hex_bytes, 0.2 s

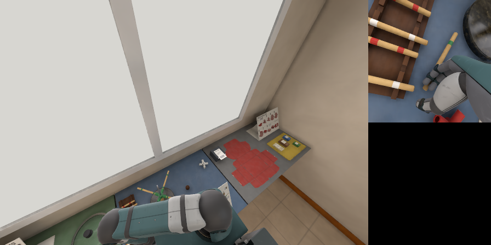R -202 1132 43, 6 80 -60, -7 60 80, 29, tips 15 25 125, 24 69 125, 7 68 125. Base. Camera 1166, 0 67 74, 100 0 0

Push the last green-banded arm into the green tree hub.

8847F881080286C8ACA6E8008008008008008007F581080A800800800
